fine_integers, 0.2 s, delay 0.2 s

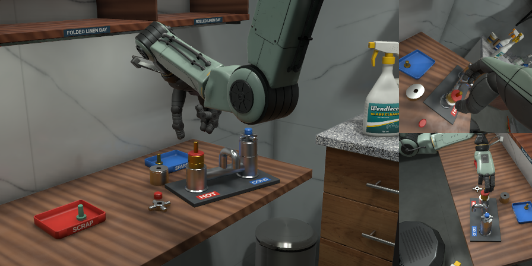R 478 -297 174, 0 0 -100, -35 -94 0, 64, tips 19 15 149, 31 97 150, 8 98 150, -13 48 79. Camera -122 720 517, 48 -83 -29, -87 -49 -1
47755,-29653,17396,30910,-5599,-13,6356,1898,1486,14851,3097,9749,14962,782,9754,14994,-1326,4847,7923

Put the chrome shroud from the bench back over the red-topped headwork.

51096,-30036,15198,31323,2056,1,6429,1914,1488,14830,3110,9711,14963,778,9736,14996,-1327,4894,7901
